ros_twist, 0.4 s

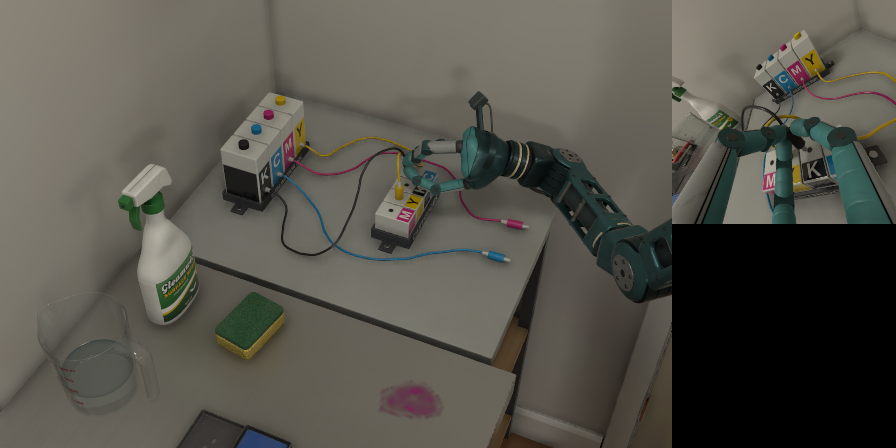R 641 66 958, 70 66 -28, 6 -45 -89, 6, tips 0 -6 149, 15 9 153, -9 5 150. Base. Camera -271 784 1960, 60 -38 -70, -55 -84 -2

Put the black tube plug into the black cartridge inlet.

twist: {linear: {x: 0.013, y: 0.007, z: -0.003}, angular: {x: 0.02, y: -0.04, z: 0.02}}
gripper: {position: 0.000}
thumb: {thumb_x: 0.000, thumb_y: 0.000, thumb_z: 0.000}
index: {index_x: 0.000, index_y: 0.000, index_z: 0.000}
middle: {middle_x: 0.000, middle_y: 0.000, middle_z: 0.000}
cmd_vel: {linear: {x: 0.000, y: 0.000}, angular: {z: 0.000}}
